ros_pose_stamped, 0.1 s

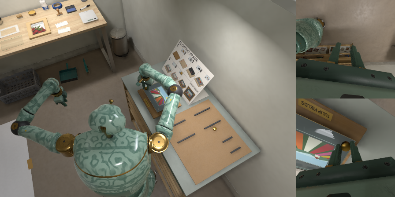R 605 -175 65, -1 1 -100, 43 90 0, 24. L 450 394 125, 1 -1 -100, 98 18 1, 28. Base. Camera -233 -202 1201, 55 1 -84, -2 -100 -2
right_pose: {position: {x: 0.6048, y: -0.1750, z: 0.0651}, orientation: {x: -0.220, y: -0.976, z: -0.001, w: 0.008}}
right_gripper: {position: 0.0240}
left_pose: {position: {x: 0.4504, y: 0.3937, z: 0.1252}, orientation: {x: 0.641, y: 0.767, z: 0.000, w: 0.007}}
left_gripper: {position: 0.0276}
base: {forward: 0.0000, left: 0.0000, turn_left: 0.000}

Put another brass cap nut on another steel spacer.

right_pose: {position: {x: 0.6072, y: -0.1754, z: 0.0626}, orientation: {x: -0.474, y: -0.880, z: 0.006, w: 0.005}}
right_gripper: {position: 0.0000}
left_pose: {position: {x: 0.4515, y: 0.3938, z: 0.1247}, orientation: {x: 0.641, y: 0.767, z: 0.000, w: 0.006}}
base: {forward: 0.0001, left: 0.0000, turn_left: 0.000}
